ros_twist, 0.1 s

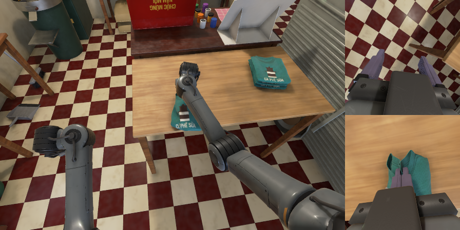R 685 -399 846, 25 -12 -96, -40 -92 0, 5. L 647 132 884, 33 -9 -94, -2 -100 9, 81. Base. Head -32 56. Camera 220 -38 1507, 47 -30 -83, -53 -85 0

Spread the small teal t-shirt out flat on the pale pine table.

right_twist: {linear: {x: 0.018, y: 0.081, z: -0.002}, angular: {x: 0.00, y: 0.00, z: 0.08}}
right_gripper: {position: 0.003}
left_twist: {linear: {x: 0.000, y: 0.000, z: 0.000}, angular: {x: 0.00, y: 0.00, z: 0.00}}
left_gripper: {position: 0.081}
cmd_vel: {linear: {x: 0.024, y: -0.006}, angular: {z: -0.10}}
head: {pan: 0.00, tilt: 0.00}
